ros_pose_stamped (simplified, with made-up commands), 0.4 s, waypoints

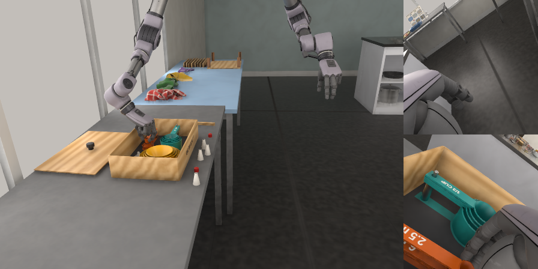R 375 -361 58, -4 1 -100, 21 98 0, 17, tips 15 28 125, 22 61 126, 5 59 125, -11 41 60, -27 39 55. L 331 400 210, 0 0 -100, -100 0 0, 96, tips 15 10 123, 26 -104 125, 5 -104 125, -11 -40 66, -27 -38 59. Base. Camera 1605 -148 573, -92 1 -38, 3 100 -4
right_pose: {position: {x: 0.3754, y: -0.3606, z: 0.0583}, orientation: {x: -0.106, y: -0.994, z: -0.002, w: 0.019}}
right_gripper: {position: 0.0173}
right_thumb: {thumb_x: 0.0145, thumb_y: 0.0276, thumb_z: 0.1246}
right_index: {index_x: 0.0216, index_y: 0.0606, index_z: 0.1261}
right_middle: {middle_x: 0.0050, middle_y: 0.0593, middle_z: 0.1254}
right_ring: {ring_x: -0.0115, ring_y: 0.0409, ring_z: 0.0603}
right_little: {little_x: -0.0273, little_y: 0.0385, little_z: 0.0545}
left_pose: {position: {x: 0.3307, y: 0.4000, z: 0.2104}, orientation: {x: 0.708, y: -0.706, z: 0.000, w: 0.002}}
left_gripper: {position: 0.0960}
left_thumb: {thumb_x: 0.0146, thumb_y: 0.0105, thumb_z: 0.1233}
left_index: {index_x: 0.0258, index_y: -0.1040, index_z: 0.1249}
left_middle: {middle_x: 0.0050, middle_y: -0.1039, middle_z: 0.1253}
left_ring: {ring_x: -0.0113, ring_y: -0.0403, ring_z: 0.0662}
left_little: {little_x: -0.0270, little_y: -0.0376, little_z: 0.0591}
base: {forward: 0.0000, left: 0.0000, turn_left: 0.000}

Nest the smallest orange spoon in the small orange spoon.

right_pose: {position: {x: 0.3754, y: -0.3605, z: 0.0546}, orientation: {x: -0.106, y: -0.994, z: -0.001, w: 0.019}}
right_gripper: {position: 0.0028}
right_thumb: {thumb_x: 0.0155, thumb_y: 0.0306, thumb_z: 0.1246}
right_index: {index_x: 0.0216, index_y: 0.0586, index_z: 0.1251}
right_middle: {middle_x: 0.0050, middle_y: 0.0574, middle_z: 0.1243}
right_ring: {ring_x: -0.0114, ring_y: 0.0411, ring_z: 0.0610}
right_little: {little_x: -0.0271, little_y: 0.0387, little_z: 0.0553}
left_thumb: {thumb_x: 0.0148, thumb_y: 0.0110, thumb_z: 0.1234}
left_index: {index_x: 0.0254, index_y: -0.1042, index_z: 0.1253}
left_middle: {middle_x: 0.0050, middle_y: -0.1032, middle_z: 0.1253}
left_ring: {ring_x: -0.0113, ring_y: -0.0403, ring_z: 0.0663}
left_little: {little_x: -0.0271, little_y: -0.0376, little_z: 0.0592}
base: {forward: 0.0002, left: 0.0002, turn_left: 0.000}
